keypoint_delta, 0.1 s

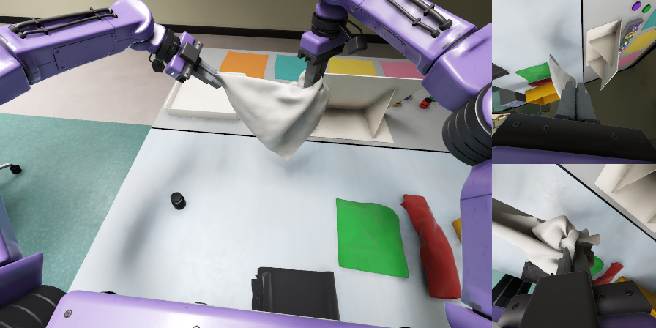R 167 330 485, 1 100 0, 80 0 59, 8. L -76 341 512, 74 67 6, 32 -43 84, 6. Base. Head 6 54. Camera 684, 0 81 58, 100 0 0

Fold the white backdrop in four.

R500502500503500503496500498 L500502500498503495502498506 B500500500
